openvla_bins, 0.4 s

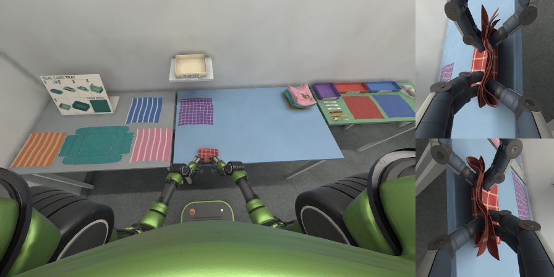R 29 142 985, -53 -36 76, -1 -90 -43, 0, tips 0 -7 143, 12 10 145, -12 10 145. L -43 145 984, 49 -39 78, 2 90 44, 0, tips 0 9 144, 12 -9 146, -12 -9 146. Base. Camera 1733, 0 -48 -88

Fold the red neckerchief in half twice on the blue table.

129 144 129 140 128 128 0 128 128 128 128 128 128 128 128 128 128 144 130 140 128 128 0 128 128 128 128 128 128 128 128 128 128 128 128
